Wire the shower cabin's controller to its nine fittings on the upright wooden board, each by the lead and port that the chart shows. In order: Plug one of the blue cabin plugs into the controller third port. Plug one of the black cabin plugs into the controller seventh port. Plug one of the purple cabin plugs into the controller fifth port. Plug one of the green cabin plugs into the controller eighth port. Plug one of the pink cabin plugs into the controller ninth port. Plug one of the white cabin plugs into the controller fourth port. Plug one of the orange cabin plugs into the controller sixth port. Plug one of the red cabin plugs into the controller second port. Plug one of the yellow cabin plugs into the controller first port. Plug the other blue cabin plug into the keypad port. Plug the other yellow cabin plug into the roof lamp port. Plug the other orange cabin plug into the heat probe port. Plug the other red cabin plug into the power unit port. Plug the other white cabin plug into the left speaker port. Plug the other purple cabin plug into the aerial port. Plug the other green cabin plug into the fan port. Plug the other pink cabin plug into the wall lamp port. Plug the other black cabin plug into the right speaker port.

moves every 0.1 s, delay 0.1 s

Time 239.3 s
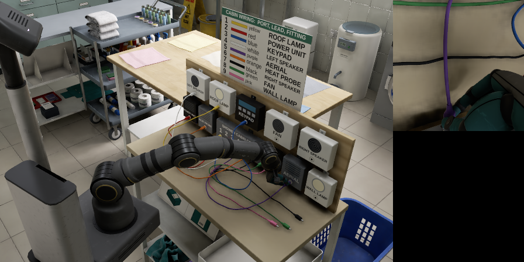C534 R591747528582557510445571544000t516532604i514549605m505538553e499679486

R509499507t498527486
hold
R505500505500499500500
hold
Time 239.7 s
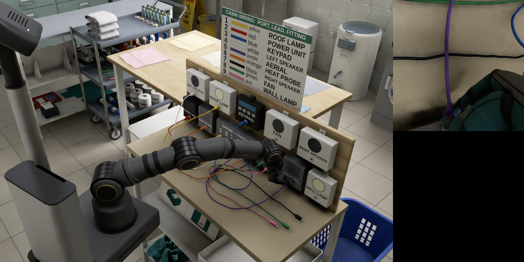C534 R592747529580558512443571541000t517532604i514550605m505538553e500682487

hold
hold
R502500502t498520491i504476489
R499500500t499507497i501491497
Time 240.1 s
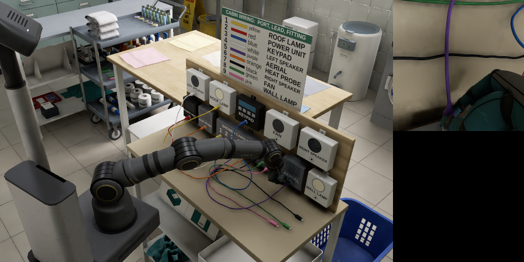C534 R592747529580559512442571541000t517532604i514550605m505538553e500682487

R498500499t500499500i500501500
Rt500499500i500501500
Rt500499500i500502500
Rt500499500i500502500
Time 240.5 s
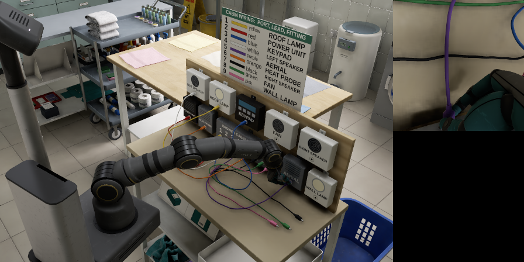C534 R591747529580558512443571541003t517530604i513552606m505538553e500680486

Rt500498500i500502500
hold
Ri500500499
Rt499498500i500499500m500499502
Rt498497500i499500500m500499506
Rt497497500m500498506
Rm500500506
Rm500500504
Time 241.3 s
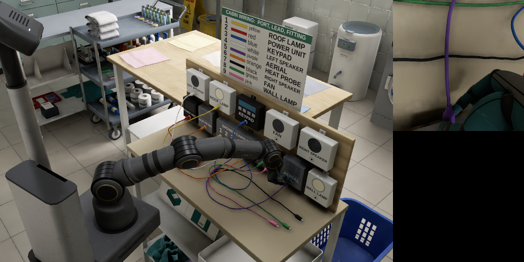C534 R591747529580558512443571541007t515526604i513554605m505536557e499680486

Rt499500500m500501503
hold
hold
R491494498m500500501
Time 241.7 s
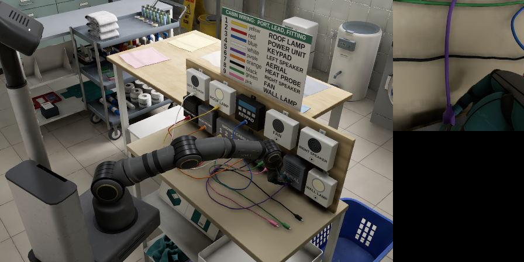C534 R591747529580558512443571541008t513525604i513554605m506537561e499680486

R483488495501502500500
R477483489505509499500
R478482483509517498500
R483483478514525498500
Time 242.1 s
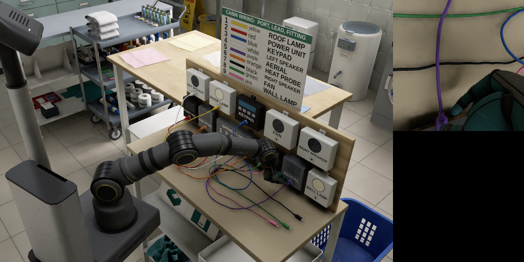C534 R586743526582557508447570548008t513525604i513554605m506537562e495670482

R488485475517531498500
R492486474519534498500
R494487474519535497500
R495488474519535497500
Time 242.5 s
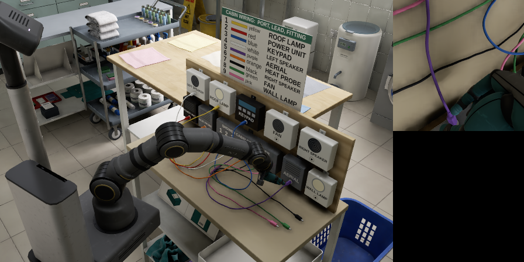C534 R583739518583555493466560573008t513525604i513554605m506537562e490663478

R495489474519534497500
R496492473519534497500
R497495473519535497500
R498499473519535497500
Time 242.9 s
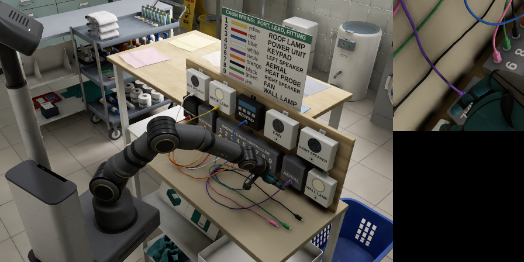C534 R582736509578557473500543590008t513525604i513554605m506537562e484657476

R499503473519535497500
R499507472519535497500
R500510472519535497500
R500512471519535497500
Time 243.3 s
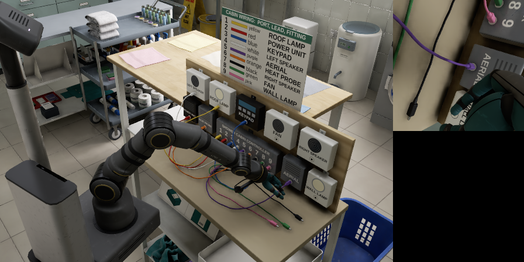C534 R581737498563564457541519589008t513525604i513554605m506537562e481654478

R501515472518534496500
R503524477515529497500
R505532484512523498500e518518500
R506535493508514499500
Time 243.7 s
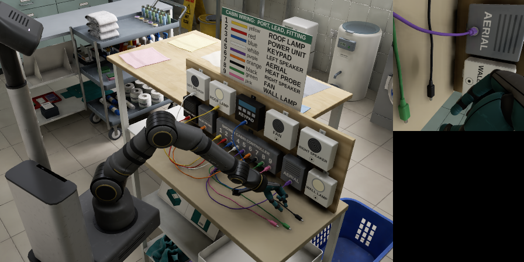C534 R582744490549572450569503572008t513525604i513554605m506537562e484657481

R506531498
R504519501501503499500
hold
R500503502
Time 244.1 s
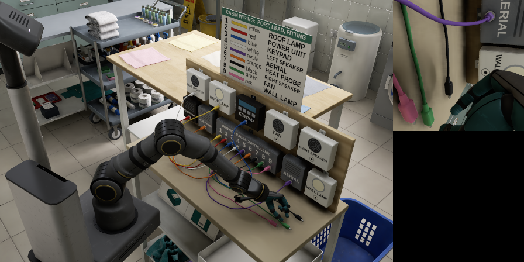C534 R583752489546573449574500567008t513525604i513554605m506537562e489662480

hold
R500500501
hold
R501503500501499501500
R503509500502499502500
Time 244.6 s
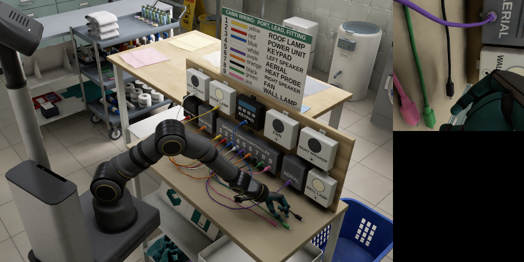C534 R583753490546573449574500567008t513525604i513554605m506537562e489662480

R504515499503499502500
R504519499
R503518499
R502514499
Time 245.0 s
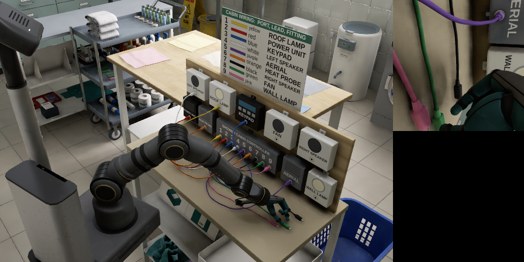C534 R584757489545575451574500568008t513525604i513554605m506537562e491665478

R501508500
R500504500
hold
hold
